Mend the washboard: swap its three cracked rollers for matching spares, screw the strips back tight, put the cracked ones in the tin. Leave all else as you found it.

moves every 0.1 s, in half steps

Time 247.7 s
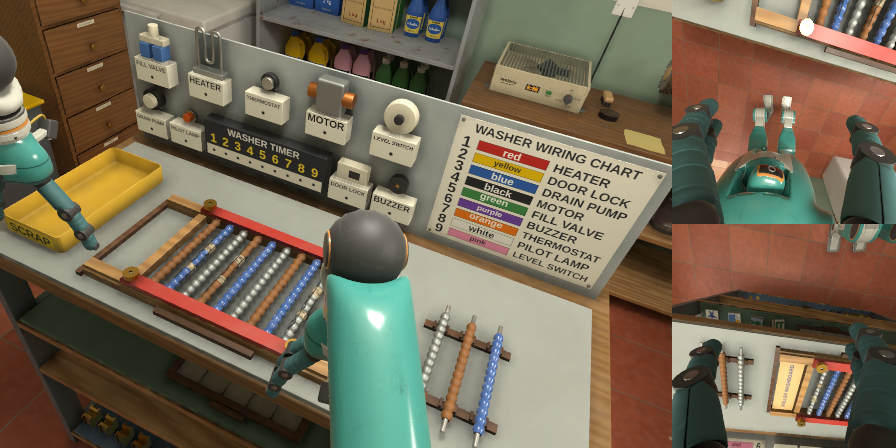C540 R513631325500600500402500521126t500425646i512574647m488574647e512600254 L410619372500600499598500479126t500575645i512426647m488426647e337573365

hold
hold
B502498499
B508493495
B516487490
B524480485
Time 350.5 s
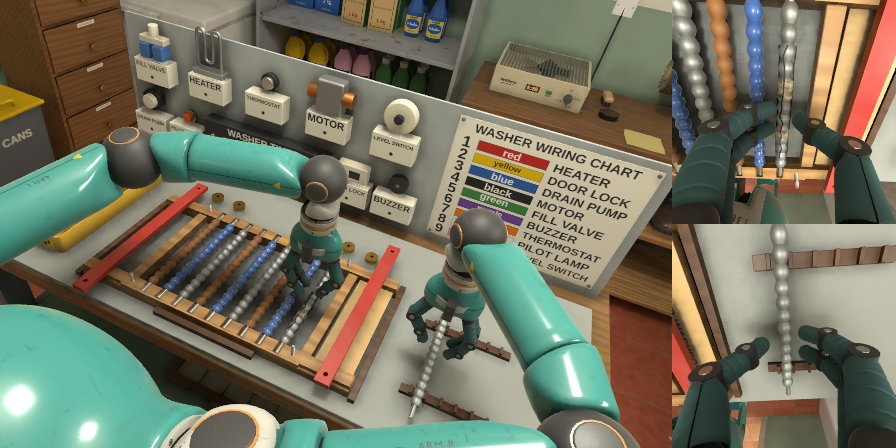C540 R559661369500600500591500458029t500476645i512522646m488523647e567605295 L505662394500600500592500460016t500517646i512484647m488484647e432609406

R501502501 L500502500
R503514503 L500518500
R501526504 L500534500
R501530504 L500540500
R501528501 L500536500t500495500i500504500m500504500
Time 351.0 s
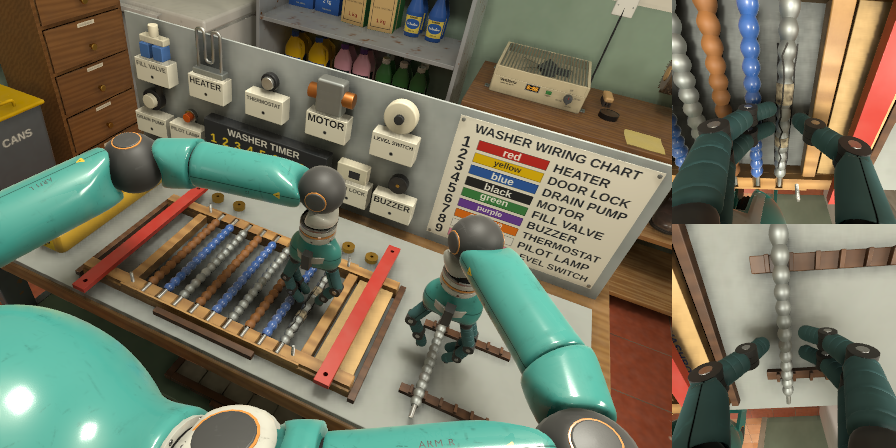C540 R559665369500600500591500458029t500476645i512522646m488523647e567606295 L506668394500600500592500460016t500517646i512484647m488484647e432612406

R501526499 L500522500i500505500m500505500
R499524499t500504500i500497500m500496500 L500510500t500499500i500501500m500500499
R500516500t500512500i500489500m500488500 Lt500494497i500504498m500504498
R501508501t500506500i500495500m500495500 Lt500488494i500509496m500508496
Rt500505498i500496499m500496499 Lt500485492i500512495m500511496
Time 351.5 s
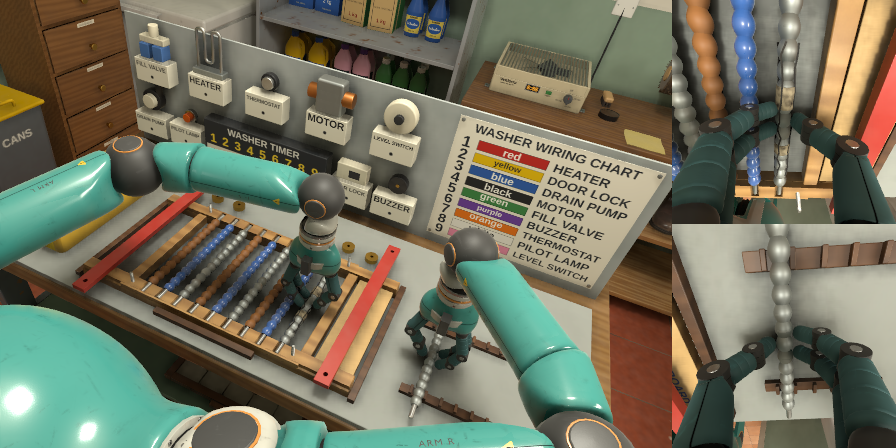C540 R559670369500600500591500458015t500484646i512516646m488516647e567607296 L505670394500600500592500460011t500514645i512486646m488486646e432613406

R500500500t500510496i500493498m500492497 Lt500486493
Rt500515493i500488496m500487495
Ri500488496 Lt500487494
hold
hold
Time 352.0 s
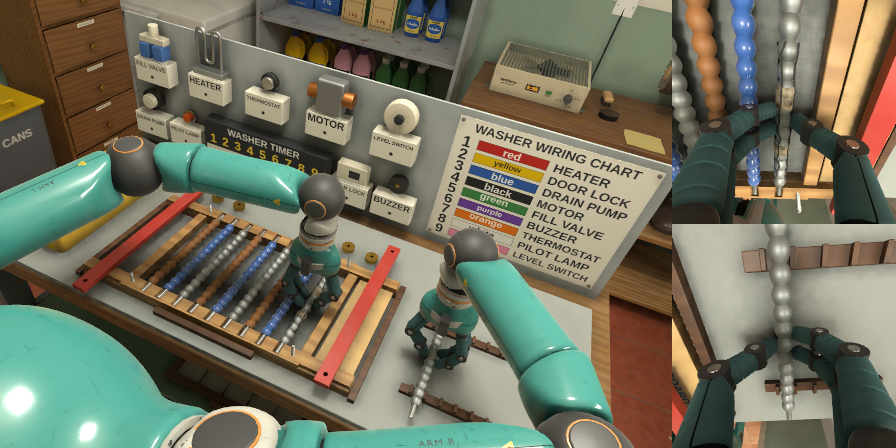C540 R559670369500600500591500458012t500486644i512515646m488515646e567607295 L506670394500600500592500460010t500514644i512486646m488486646e432613406

R501482501 L500492500
R500464500t500513495 L500474500
R500452500 L500460500
R494450502 L496454501
R477450510 L475448511
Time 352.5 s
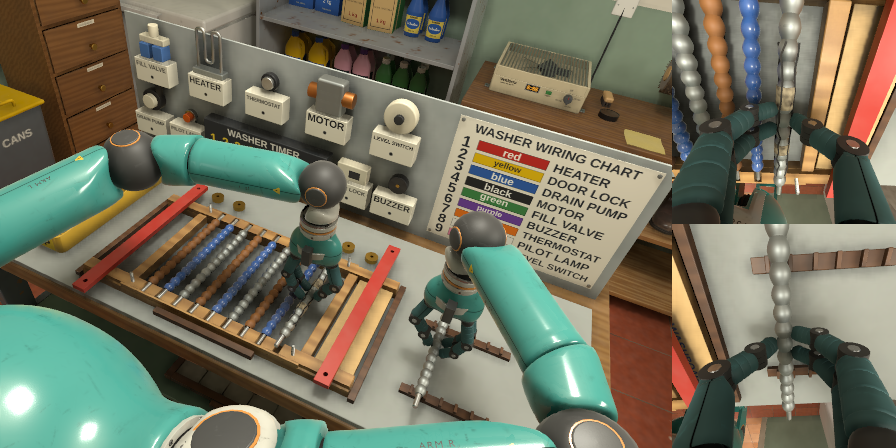C540 R559661369500600500591500458012t500486645i512515646m488515646e567605295 L505663394500600500592500460011t500514645i512486646m488486646e432610406

R456454520 L450444525
R430466533 L420460542
R407482543 L396480555
R391494549e490500582 L385494560
R384498553e483498593 L383498561e385498546
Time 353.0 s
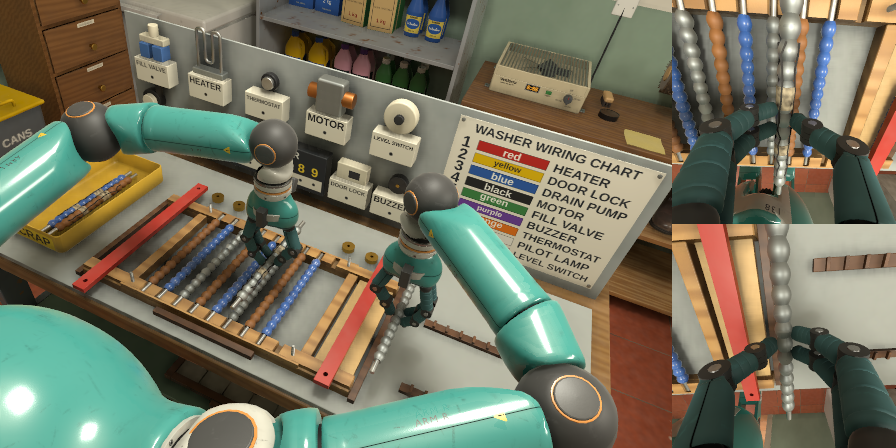C540 R539654379500600500591500458012t500486645i512515646m488515646e566605310 L483655405501600500592499460011t500514645i512486646m488486646e410606418

R381500552e476502599 L385500560e383498534
R385500551e469504600 L385498560e382500524
R397510546e465508590 L383502558e384504514
R413518540e466508576 L385500560
R439532528e476512551 L386500558
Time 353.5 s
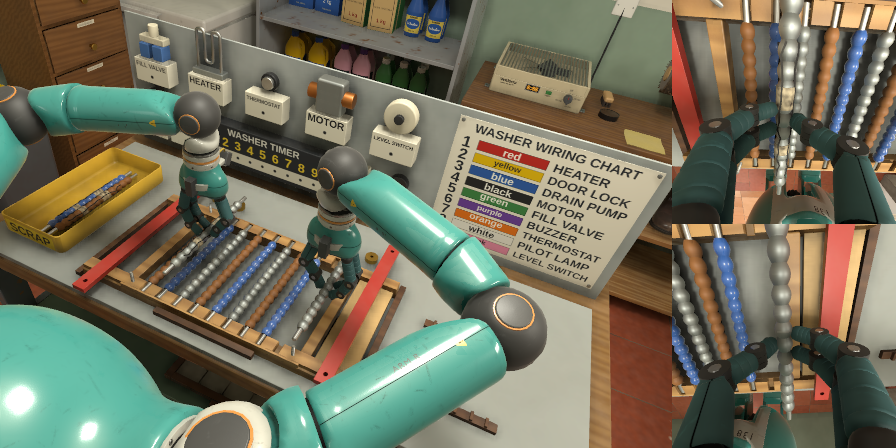C540 R511656391500600500591499458012t500486645i512515646m488515646e557606334 L452655421501600500592499460011t500514645i512486646m488486646e378607424

R465540515 L386498558
R486528505 L386498558
L385500560
L385500560
L385500560
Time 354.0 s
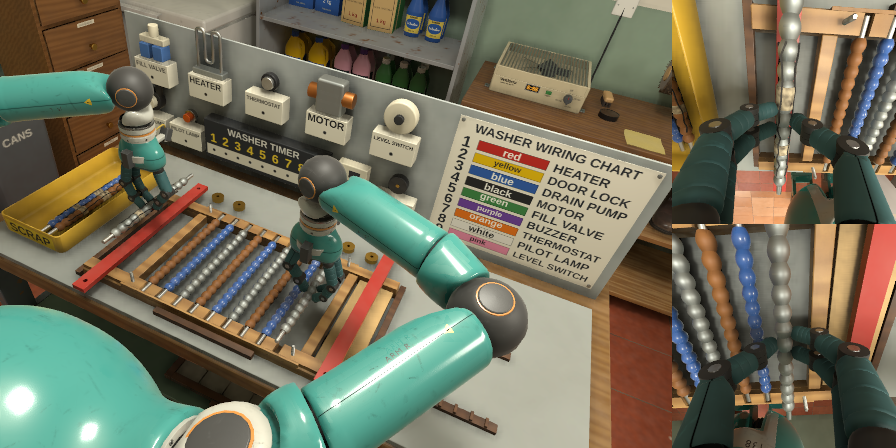C540 R506662393500600500591500458012t500486645i512515646m488515646e555609338 L421655437500600500592499460011t500514645i512486646m488486646e350608418

L385500560e423490459
L387500560
L389500559
R500500500 L392502556
L412506546
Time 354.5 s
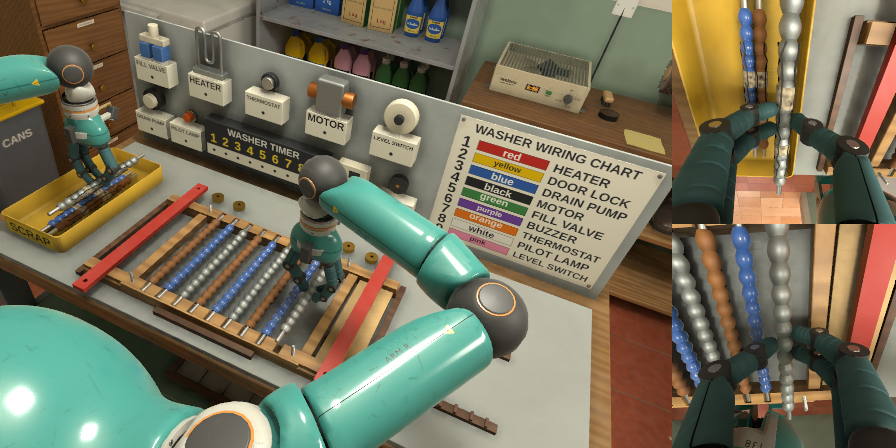C540 R506662393500600500591500458012t500486645i512515646m488515646e556609338 L391655452500600499592499460011t500514645i512486646m488486646e332606407

Ri500488495 L440508532
L469506517
hold
hold
hold
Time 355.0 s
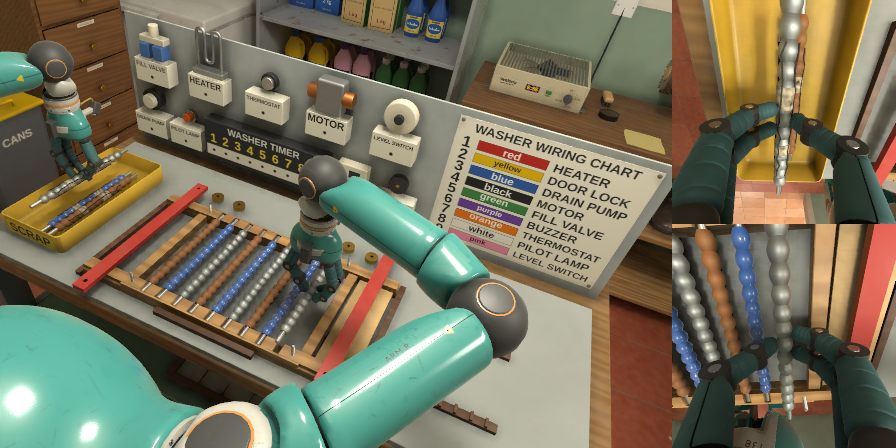C540 R506662393500600500591500458012t500486645i512514646m488515646e556609338 L382656457500600500592500460011t500514645i512486646m488486646e329606405

R501514501 L501516499
R500526503 L500532497
R501530501 L499538499
R500522500 L500536500
R500520500 L500536500
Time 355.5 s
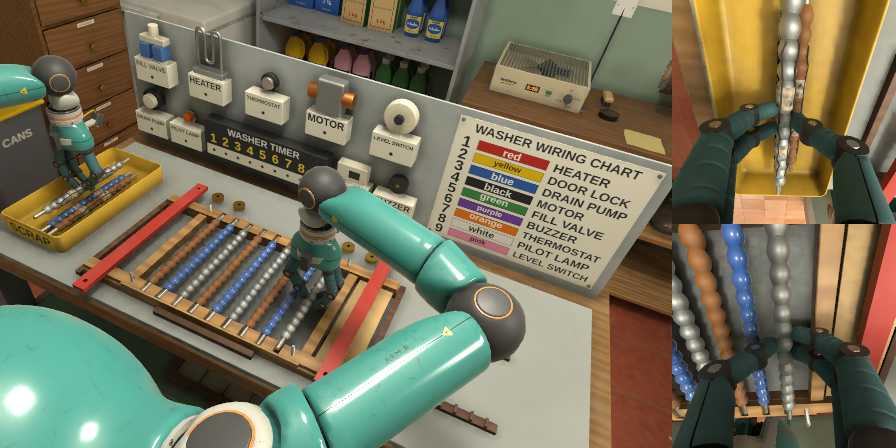C540 R506667394500600500591500458012t500486645i512514646m488515646e556611339 L382663456500600500592500460011t500514645i512486646m488486646e329608405

R500518500 L500534500
R500512500 L500520500
hold
L500504500500498500500
hold
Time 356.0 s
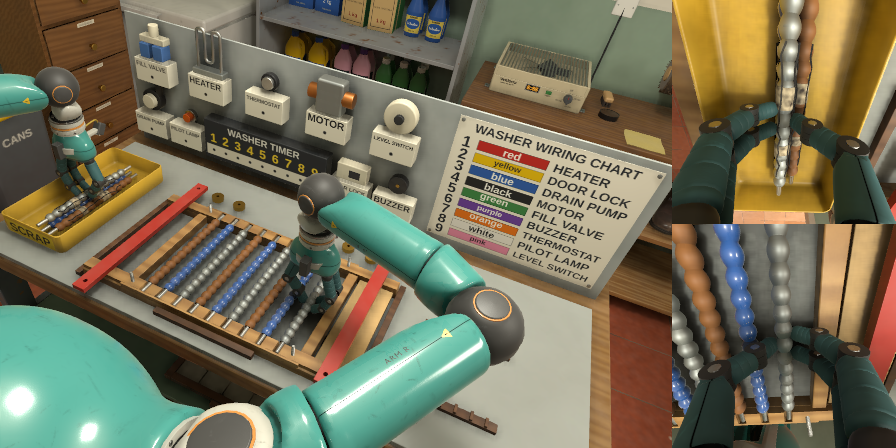C540 R506670394500600500591500458012t500486645i512514646m488514646e556613339 L382668456500600500592500460011t500514644i512486646m488486646e328609405

L500502500
Rt500510496i500491497m500492497 Lt500491497i500509497m500509497
Rt500503499i500497499m500497499 Lt500497499i500503499m500503499
R500498500t500499500i500501500m500501500 Lt500501500i500499500m500499500
Lt500502500i500498500m500498500
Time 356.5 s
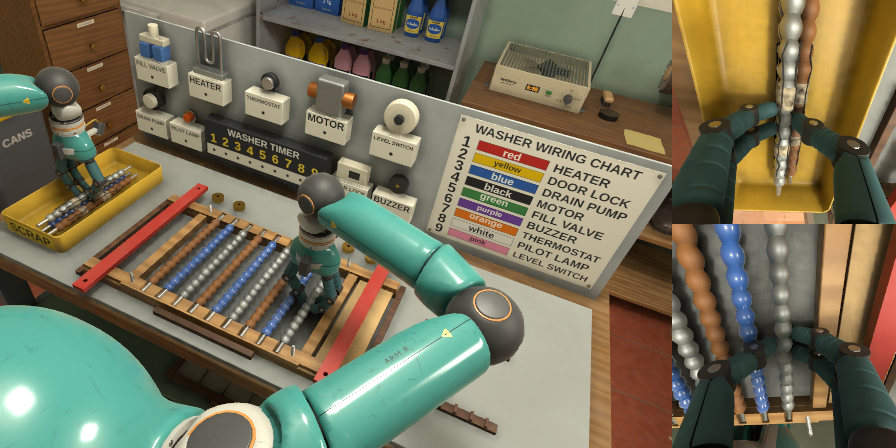C540 R506669394500600500591500458014t500484645i512515646m488515646e556613339 L382668456500600500592500460013t500515645i512486646m488485646e328609405

R500496500 L500498500i500497500m500497500
R500478500 L500480500i500498500m500498500
R500458500 L501460499m500499500
R504448499t500499500 L510452494t500502500i500499500
R513450497t500495500i500504500m500504500 L526456485t500505500i500496500m500496500e510486505
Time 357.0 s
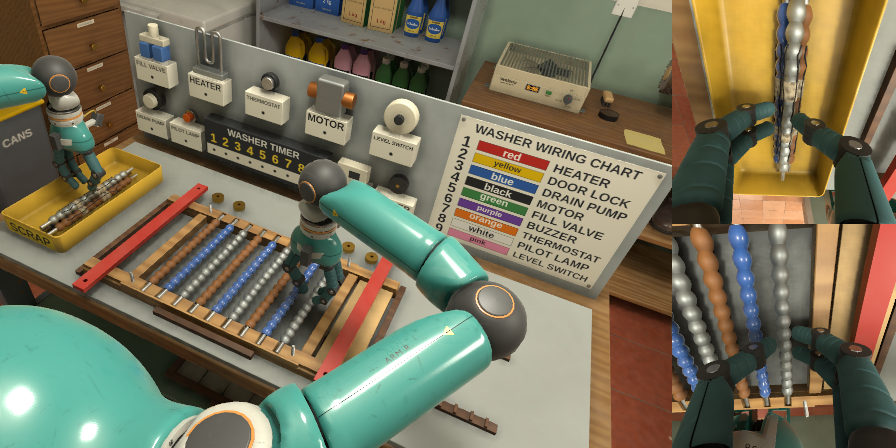C540 R506662394500600500591500458015t500484645i512516646m488516646e556609338 L383661456500600500592500461017t500517645i512483646m488483646e329608405

R530460492t500487501i500512501m500512501 L555468472t500512500i500489500m500490500e519488512
R549472486 L580480458
R572488479m500508500 L599492446
R585496478i500504500 L611496441500502500500m500497500
R575510479 L613502440
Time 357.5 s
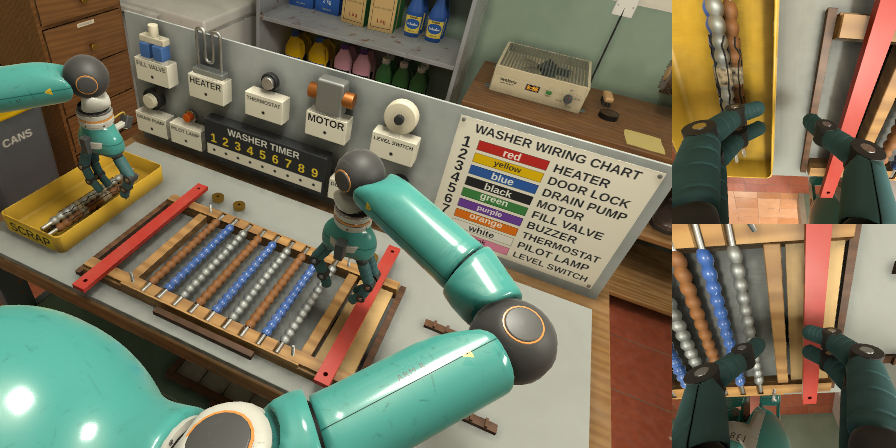C540 R521656389500600500591500458038t500472646i512527647m488527647e561607327 L405656444500600500592500460039t500528645i512472646m488473646e338607412

R553518485m500501500 L607506443
R527516492 L582512457e559500528
R509506498 L554518471e539504519
L526514485e519504510
hold
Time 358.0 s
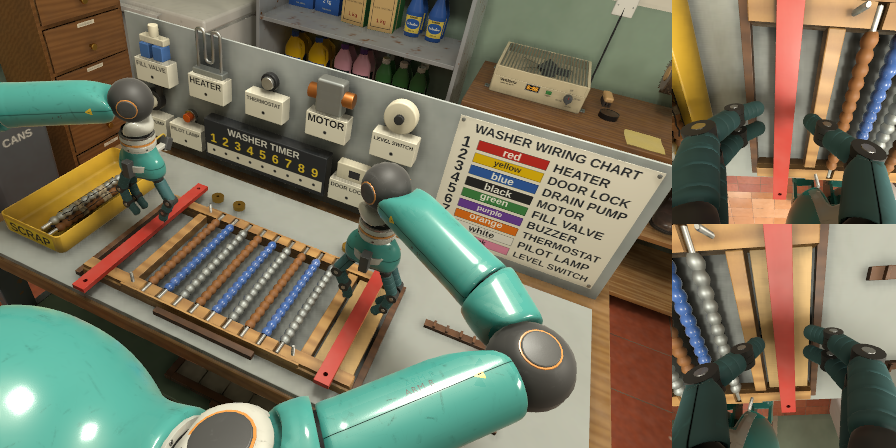C540 R528658387500600500591500458039t500471646i512528647m488528646e563608322 L424659434500600500592500460039t500529645i512472646m488473646e352609419

hold
hold
hold
hold
R500518500 L501518501
R500534500 L501534501
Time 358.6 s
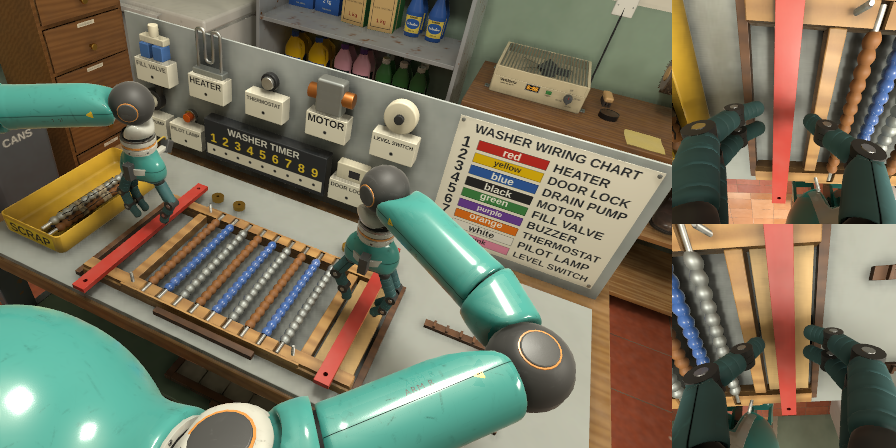C540 R528661387500600500591500458039t500471646i512528647m488528646e563608322 L424662434500600500592500460039t500529645i512472646m488473646e351609419

R500540500e503508500 L500540500
R499534501t500505500i500496500m500496500 L500534500t500497500i500504500m500503500
R500522500t500512500i500488500m500488500 L500522500t500489500i500511500m500511500
Ri500488500 L501508499t500489500i500511500
Rt500506498i500496499m500496499 Lt500498500i500501500m500501500
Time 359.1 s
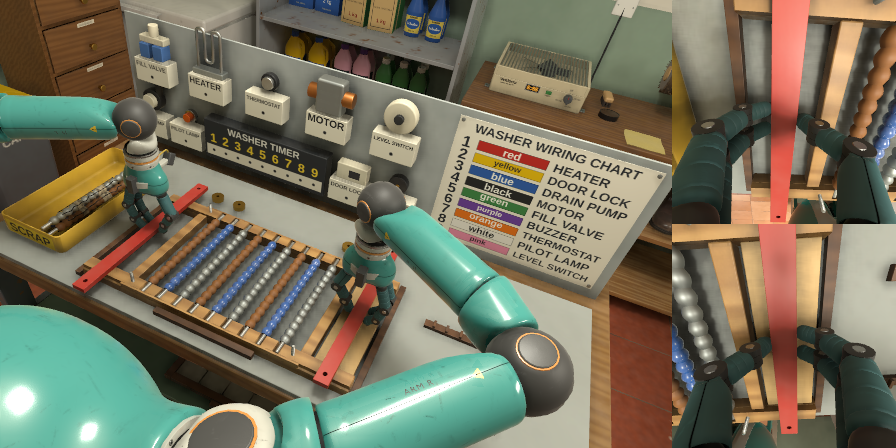C540 R528667387500600500591500458023t500480646i512520647m488520647e563610322 L424668434500600500592500460023t500521645i512480647m488480647e351612419

Rt500512495i500492497m500492497 Lt500493497i500506498m500506498
Rt500520491i500487495m500487495 Lt500485494i500511496m500512496
Rt500520491i500485494m500485494 Lt500480492i500516495m500515495
R500500500t500520491i500484494m500483494
Rt500519492i500483494 Lt500481492i500515495m500515495
R500496500 L500496500
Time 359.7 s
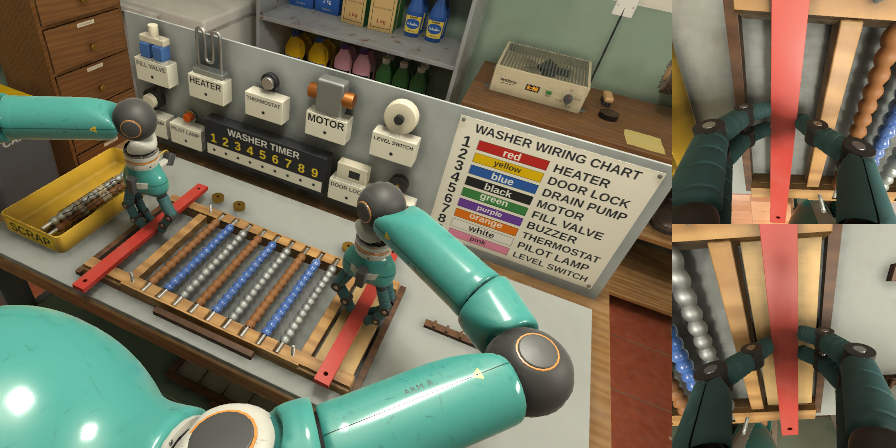C540 R528667387500600500591500458020t500482645i512519646m488519646e563610322 L424668434500600500592500460020t500519644i512481646m488481646e351612419

R500478500 L500478500
R499458501500498500500 L501458499500496500500
R491448511500482500500 L508446488500482500500
R480448523500464500500 L517448471500464500500
R463462546500446500500 L534462448500446500500
